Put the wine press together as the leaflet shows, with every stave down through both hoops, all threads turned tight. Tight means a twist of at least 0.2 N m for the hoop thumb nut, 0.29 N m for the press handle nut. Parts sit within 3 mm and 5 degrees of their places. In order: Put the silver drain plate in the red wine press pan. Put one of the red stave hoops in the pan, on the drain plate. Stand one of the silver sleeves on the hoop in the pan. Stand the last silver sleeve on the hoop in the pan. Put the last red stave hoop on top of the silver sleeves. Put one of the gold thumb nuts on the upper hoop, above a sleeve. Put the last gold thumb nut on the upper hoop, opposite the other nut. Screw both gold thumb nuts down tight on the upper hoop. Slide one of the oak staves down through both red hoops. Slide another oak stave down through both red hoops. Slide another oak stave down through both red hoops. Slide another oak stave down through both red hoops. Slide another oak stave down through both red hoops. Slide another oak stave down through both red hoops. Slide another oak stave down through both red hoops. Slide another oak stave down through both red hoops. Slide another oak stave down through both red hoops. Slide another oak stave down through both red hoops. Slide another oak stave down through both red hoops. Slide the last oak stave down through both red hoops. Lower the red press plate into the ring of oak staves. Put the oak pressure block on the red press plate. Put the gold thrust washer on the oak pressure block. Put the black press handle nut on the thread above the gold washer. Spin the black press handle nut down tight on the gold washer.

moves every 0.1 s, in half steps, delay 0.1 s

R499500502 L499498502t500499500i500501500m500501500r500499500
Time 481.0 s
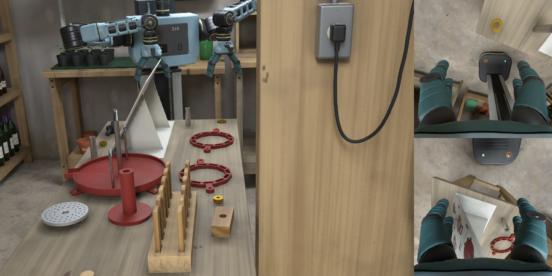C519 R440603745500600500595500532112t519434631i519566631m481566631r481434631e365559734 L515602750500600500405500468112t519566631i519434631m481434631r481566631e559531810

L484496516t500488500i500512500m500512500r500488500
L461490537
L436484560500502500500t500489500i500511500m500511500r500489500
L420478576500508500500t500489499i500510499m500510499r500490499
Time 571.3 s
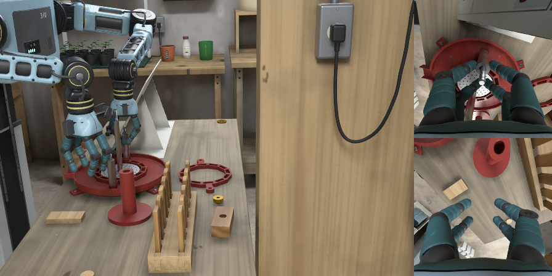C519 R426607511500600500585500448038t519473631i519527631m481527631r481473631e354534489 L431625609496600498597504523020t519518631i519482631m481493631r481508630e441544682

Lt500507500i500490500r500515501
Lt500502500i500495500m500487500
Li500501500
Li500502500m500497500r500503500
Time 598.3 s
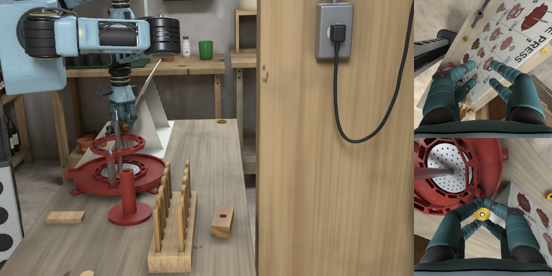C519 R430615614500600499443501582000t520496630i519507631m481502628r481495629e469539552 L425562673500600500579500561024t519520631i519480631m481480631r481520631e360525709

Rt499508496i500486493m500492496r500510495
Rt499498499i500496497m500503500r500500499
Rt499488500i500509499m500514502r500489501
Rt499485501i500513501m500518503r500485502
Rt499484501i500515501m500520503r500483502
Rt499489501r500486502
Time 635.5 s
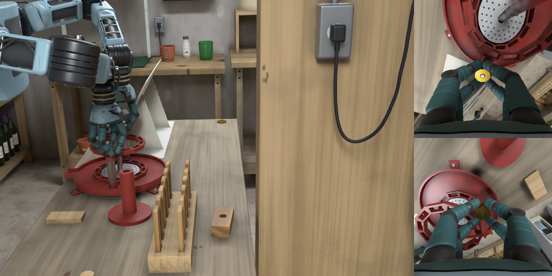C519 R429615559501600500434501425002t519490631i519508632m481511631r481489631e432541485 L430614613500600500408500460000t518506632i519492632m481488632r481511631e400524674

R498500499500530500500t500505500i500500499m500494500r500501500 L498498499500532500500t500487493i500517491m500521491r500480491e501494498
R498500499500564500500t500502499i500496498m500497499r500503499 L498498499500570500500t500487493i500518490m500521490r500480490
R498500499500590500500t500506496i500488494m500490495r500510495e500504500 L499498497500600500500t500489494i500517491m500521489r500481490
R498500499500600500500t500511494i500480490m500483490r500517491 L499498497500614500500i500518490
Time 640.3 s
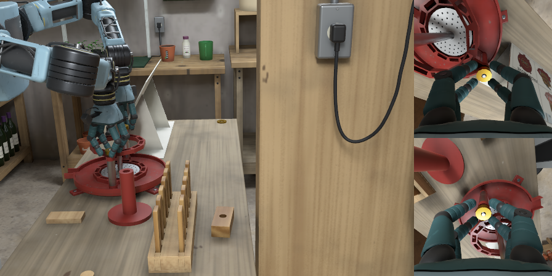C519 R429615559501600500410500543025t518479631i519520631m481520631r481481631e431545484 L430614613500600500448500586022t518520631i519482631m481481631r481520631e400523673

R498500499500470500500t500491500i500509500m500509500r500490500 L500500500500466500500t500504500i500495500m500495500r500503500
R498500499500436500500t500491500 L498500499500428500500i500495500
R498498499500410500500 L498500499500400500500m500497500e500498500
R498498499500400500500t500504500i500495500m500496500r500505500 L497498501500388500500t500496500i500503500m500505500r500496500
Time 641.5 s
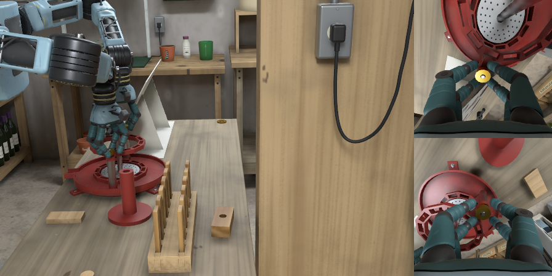C519 R429615559500600500433500425019t518483631i519518631m481518631r481482631e432541486 L430615613500600500408500460011t518513631i519486631m481487632r481514631e400524673

Rt500505500i500495500m500495500r500505500 Lt500495500i500505500m500501499r500499500
Rt500505500i500495500m500495500r500505500 Lt500495500i500505500m500500499
Rt500505500i500495500m500495500r500505500 Lt500495500
Rt500505500i500495500m500495500r500505500 Li500505500
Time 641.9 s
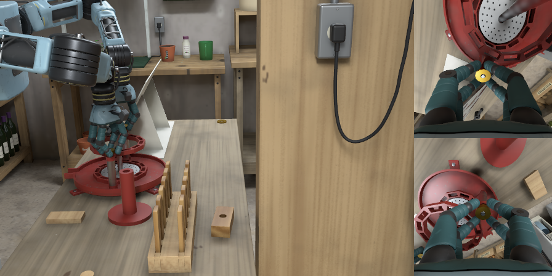C519 R429615560501600500434500425008t518489631i519512631m481512631r481488631e432541486 L430614613500600500408500460000t518508631i519491631m481488632r481513632e400524673

R498500499500508500500t500505500i500495500m500495500r500505500 L498500499500510500500t500499499i500501499m500503499r500497499
R498500499500540500500t500505500i500495500m500495500r500503500 L498500499500544500500t500494497i500509496m500511496r500489496
R498500499500572500500t500502499i500499499m500498499r500502499 L498500499500580500500t500489494i500516491m500519491r500481491e501498498
R498500499500596500500t500506497i500491496m500491496r500509496 L498498499500606500500t500487493i500519489m500521489r500479489
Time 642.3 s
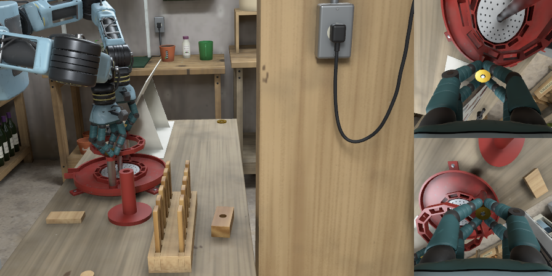C519 R429615560501600500424500435000t519493632i519508632m481509632r481492632e432542485 L430615613500600500403500474000t519505631i519493631m481491631r481510631e400524674

R498500499502602501500t500511494i500484492m500483491r500516492 L498498499500614500500m500518490
R498500499502604501500t500514492i500480489m500479488r500520489e499508497 L499498497500616500500i500519490m500517491r500482491e503498497
R498498499500604500500i500481489r500519489 L497498497500616500500
R498498499500604500500 L497496497500616500500
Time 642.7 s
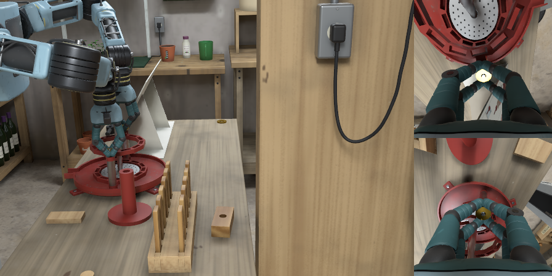C519 R429615560500600500400500492000t519495630i519506630m481506630r481495630e431544485 L430615613500600500409500542000t519504630i519493630m481495629r481507629e400523673

R498498499500596500500t499509496i500484491m500484491r500516491 L496498499500606500500i500518490m500515492r500484491
R498496499500564500500t499502499i500492495m500492496r500507496 L496498499500572500500t499495497i500511494m500508496r500491495
R498496499500530500500t499491502i500505500m500506501r500494501 Lt499506500i500498499m500495500r500503500e501494498
R498498499500508500500t499484503i500513502m500514502r500486502 Lt499513501i500489501m500487502r500511502
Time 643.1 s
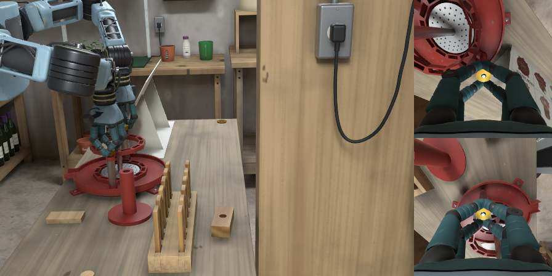C519 R429615560500600500409500541000t519498628i519504629m481503629r481497629e431546485 L430615613500600500446500584000t519505630i519493630m481495629r481507629e400524674

Rt499484502i500515502m500516502r500484502 Lt499513501i500489501m500486502r500512502
Rt499486502i500515502m500516502r500484502 Lt500511501i500490501m500487502r500512502
Rt500495500i500511501m500511501r500492501 L498498499t500505501m500494501r500507501
Rt500499500i500503500m500503500r500498500 Lt500501500i500498500m500499500r500501500
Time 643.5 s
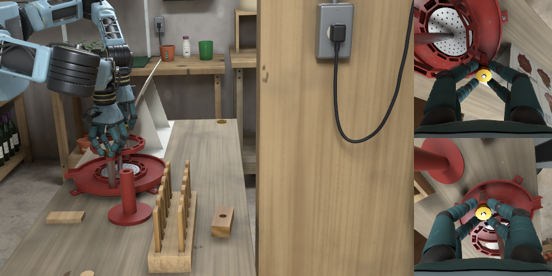C519 R429615559500600500410500543022t518480631i519518631m481519631r481482631e431546484 L430615613500600500448500585019t519518631i519483631m481482631r481518631e400523673

R498500499500492500500t500494500i500507500m500506500r500493500 L500500500500492500500t500505500i500494500m500495500r500505500
R498500499500462500500t500491500i500508500m500508500r500491500 L498500499500458500500
R498498499500428500500 L498500499500420500500
R498498499500404500500m500505500e503484503 L498498499501394498500e500500500
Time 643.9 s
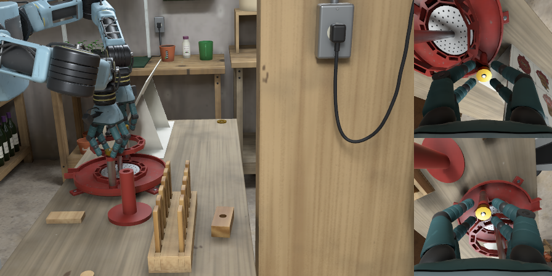C519 R429615560500600500405500531036t518474631i519526631m481526631r481475631e431545485 L430615613500600500436500577029t519523631i519478631m481477631r481523631e400524673

R498498499500398500500t500505500i500494500m500495500r500506500 L497498501501386498500t500495500i500505500m500505500r500494500
R498498499501396498500t500505500i500494500m500495500r500506500 L497498501500384500500t500495500i500505500m500505500r500494500
R496500499500396500500t500505500m500495500 L498500499500384500500m500505500e499498502
R498498499500396500500t500505500i500494500m500495500r500506500 L498500499500384500500t500495500i500505500m500505500r500494500
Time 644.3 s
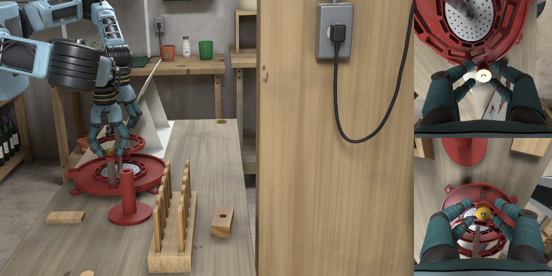C519 R429615559500600500405500469032t518476631i519524631m481524631r481477631e432543485 L430615613500600500402500517023t519520631i519480631m481480631r481519631e400524674

R498498499500404500500t500505500i500494500m500495500r500506500 L498500499500394500500t500495500i500505500m500505500r500494500
R498500499501436498500t500505500i500494500m500495500r500506500 L498498499500430500500t500495500i500505500m500505500r500494500
Rt500505500i500494500m500495500r500506500 L498498499500466500500t500495500i500505500m500505500r500494500
R498500499500492500500t500505500i500494500m500495500r500506500 Lt500495500i500505500m500505500r500494500
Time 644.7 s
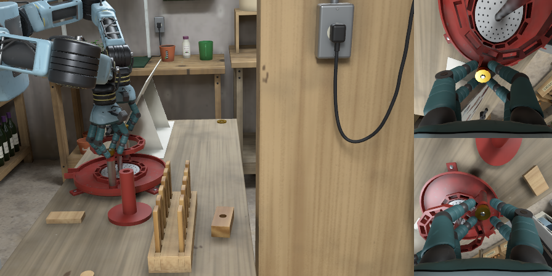C519 R429615559500600500433500426020t518481631i519518631m481519631r481483631e432542485 L430615613500600500408500462013t519514631i519485631m481485631r481513631e400524674

Rt500505500i500494500m500495500r500506500 Lt500495500i500505500m500505500r500494500
Rt500505500i500494500m500495500r500506500 Lt500495500i500505500m500501500r500499499
Rt500505500i500494500m500495500r500506500 Lt500495500i500505500r500500499
Rt500505500i500494500m500495500r500506500 L498500499t500495500i500505500m500500499
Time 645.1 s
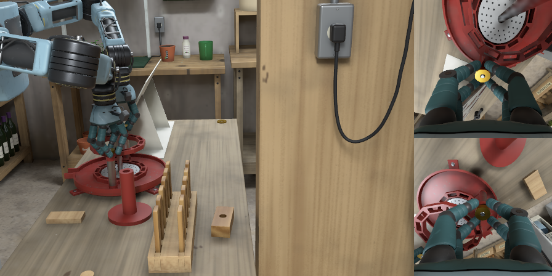C519 R429615559500600500434500425008t518487631i519511631m481514631r481489632e432542485 L430615613500600500408500460002t519508631i519491631m481488632r481511632e400524674

Rt500505500i500494500m500495500r500506500 Lt500499500i500501500m500503499r500496499
R498498499t500505500m500495500 Lt500496498i500506497m500509497r500489497
Rt500501500m500495500r500505499 Lt500494496i500511494m500514495r500485494
Rt500503498i500493497m500495498r500508496 L498500499t500495497i500510495m500512496r500487495
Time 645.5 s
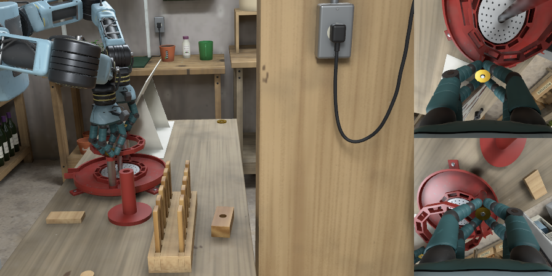C519 R429615559500600500434500425000t519492632i519508632m481510632r481492633e432542485 L430615613500600500408500460000t519506631i519493631m481489631r481510631e400524674

R498500499t500508496i500485492m500488494r500516492 Lt500493496i500512494m500513494r500487494
Rt500512494i500480489m500483491r500521489 Lt500492496i500513493m500513494r500487493
Rt500509496i500484492m500487494r500516492 Lt500490495i500515492m500515492r500485492
Rm500487494r500516492 Lt500489495i500517491m500516492r500483491
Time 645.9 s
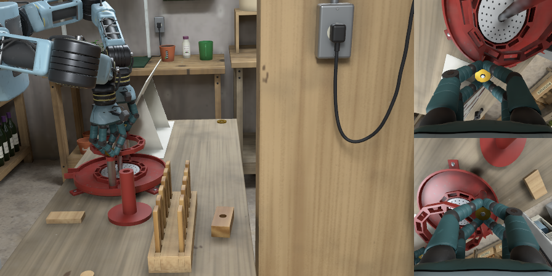C519 R429615560500600500434500425000t519494630i519505631m481507630r481495631e432542485 L430615613500600500408500460000t519505630i519494630m481493630r481506630e400524674

Rr500515492 Lt500489494i500518490m500518490r500482490
R498498499501522498500 L497498497501526498500t499491496
R498498499501556498500m500487493e500500500 L499498497501564498500m500515492e501492498
R499498497500586500500 L498498495500596500500
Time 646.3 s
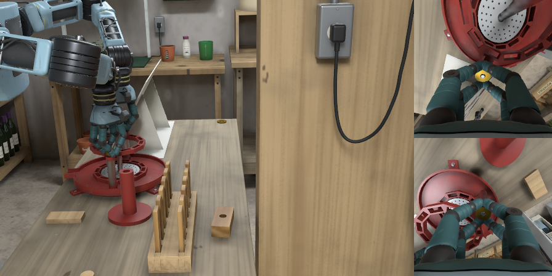C519 R429615560500600500428500430000t519494630i519505631m481507631r481495631e432542485 L430615614500600500405500468000t520502628i519495630m481497628r481503629e400524674

R499498497500600500500t500509496i500484492m500486493r500516492 L498498495500612500500
R498498499500604500500t500510495i500482490m500484492r500518490 L498498495500616500500i500518490r500483491e503502497
R498498499500604500500t500512495i500480489m500482491r500519489 L498498495500616500500
R498498499500604500500t499512494i500479488m500481490r500520488 L498498495500616500500t499491495e504500495
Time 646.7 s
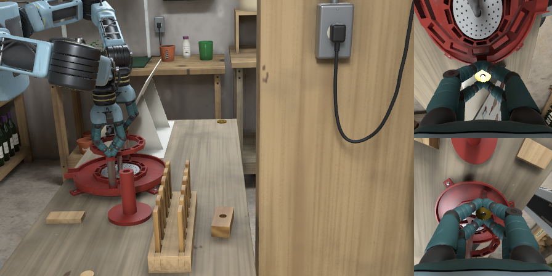C519 R429615560500600500401500484000t519494630i519505631m481507630r481496631e431544485 L430615614500600500406500533000t519502629i519496630m481498628r481504630e400524674

R498498499502604501500 L497498497500616500500
R498498499500582500500t499509495i500483490m500485491r500516490 L497498497500594500500t499493496i500514492m500511494r500485492
R498498499500546500500t500500499i500495496m500496497r500504496 L497498497500554500500t499503500i500502497m500499499r500497497
R498498499500518500500t500491500i500509499m500507500r500490499 Lt499513502i500490500m500488502r500509500
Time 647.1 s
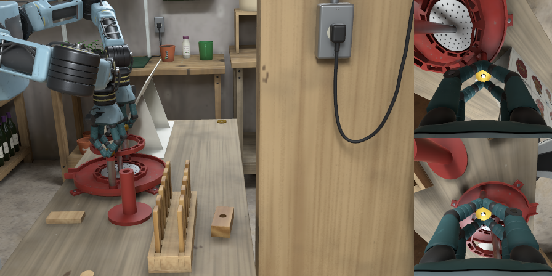C519 R429615560500600500408500540000t519494630i519505631m481507630r481496631e431546485 L430615613501600500444500583000t519502629i519496630m481498628r481505630e400524674

Rt500488501i500513500m500511501r500486500 Lt499516503i500486502m500484503r500514501
Ri500515501m500511501r500485501 Lt499516502i500484502m500483503r500515501
Ri500513501m500510501r500489501 Lt499512501i500488502m500487502r500513501
Ri500505501m500504501r500496501 Lt500503500i500495501m500496501r500508501
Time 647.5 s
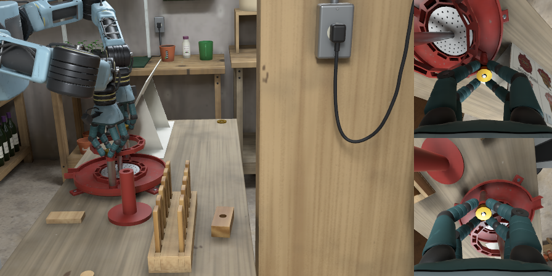C519 R429615559500600500410500543018t519483631i519517631m481516631r481483631e431546484 L430615613500600500447500585018t519518631i519484631m481483631r481517631e400524674

R498500499500498500500t500498500m500502500r500499500 Lt500501500i500497500m500498500r500503500
R498500499500476500500t500489500i500509500m500510500r500490500 L498500499500476500500t500503500i500496500m500496500r500504500e501494498
R498500499500442500500e504488501 L498500499500438500500
R498498499500414500500 L498500499500404500500r500502500
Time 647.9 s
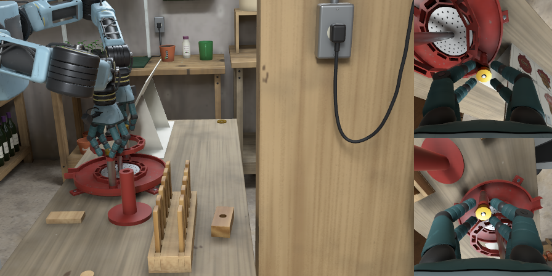C519 R429615559500600500407500536031t519477631i519523632m481523631r481477631e431545484 L430615613500600500441500581027t518522631i519478631m481479631r481523631e400523673

R498498499500400500500t500499500i500500499m500501500r500499500 L498498499500390500500t500498500i500501500m500501500r500499500
R497498501500398500500t500505500i500495500m500495500r500505500 L497498501500386500500t500495500i500505500m500505500r500495500e499500502
R496500501500396500500t500505500i500495500m500495500r500505500 L497500501500386500500t500495500
R498500499501396498500t500505500i500495500m500495500r500505500 L498500499500384500500t500495500i500505500m500505500r500495500
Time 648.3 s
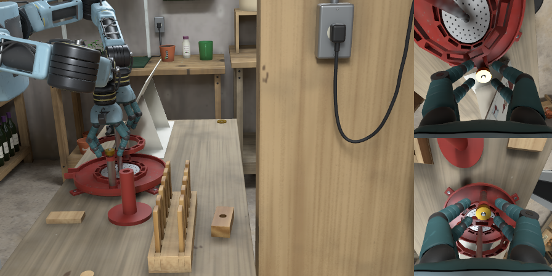C519 R429615560500600500403500477035t519474631i519526631m481526631r481474631e432543485 L430615613500600500404500526025t518521631i519479631m481479631r481522631e400523673

R498500499501396498500t500505500i500495500m500495500r500505500 L498500499500384500500t500495500i500505500m500505500r500496500e500498500
R498498499501420498500t500505500i500495500m500495500r500505500 L498498499500410500500t500495500i500505500m500505500r500496500
R498498499500454500500t500505500i500495500m500495500r500505500 L498498499500448500500t500495500i500505500m500505500r500496500
R498498499t500505500i500495500m500495500r500505500 Lt500495500i500505500m500505500r500496500
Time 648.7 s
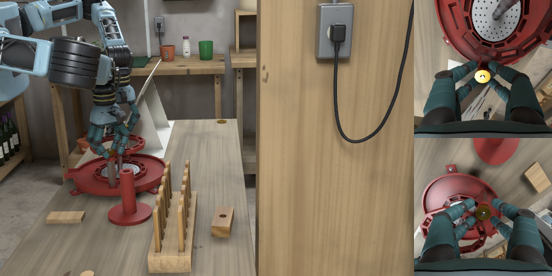C519 R429615560500600500431501428024t519480631i519520631m481520631r481480631e432542485 L430615613500600500407500464014t518515631i519485631m481485631r481517631e400523673

Rt500505500i500495500m500495500r500505500 Lt500495500i500505500m500505500r500496500
Rt500505500i500495500m500495500r500505500 Lt500495500i500505500m500503500r500496500
Rt500505500i500495500m500495500r500505500 Lt500495500i500505500m500500499r500500501
Rt500505500i500495500m500495500r500505500 Lt500495500i500505500m500500499r500501500
